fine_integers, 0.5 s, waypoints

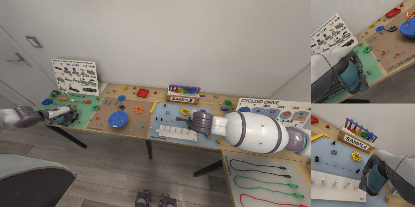R 490 -162 100, 0 -1 -100, 96 -27 0, 0, tips 24 44 133, 27 72 135, 9 56 78. L 417 658 64, 0 1 -100, -100 -1 0, 13, tips 24 -35 133, 26 -82 135, 8 -54 93. Base. Head 9 50. Camera 124 11 710, 64 10 -76, 15 -99 0
49027,-16238,9968,25013,18936,-89,0,2436,4407,13256,2704,7164,13495,859,5599,7841,41680,65768,6399,-22238,22108,58,1326,2405,-3458,13286,2595,-8210,13497,843,-5437,9277,0,0,0,1489,8695

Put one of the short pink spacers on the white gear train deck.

45852,-7990,9067,22118,22360,-8,0,2526,4920,13055,2813,6576,13216,861,5552,7875,41712,65809,6428,-22235,22102,45,1332,2396,-3537,13231,2595,-8218,13494,843,-5439,9289,3,-5,-1,1492,8694
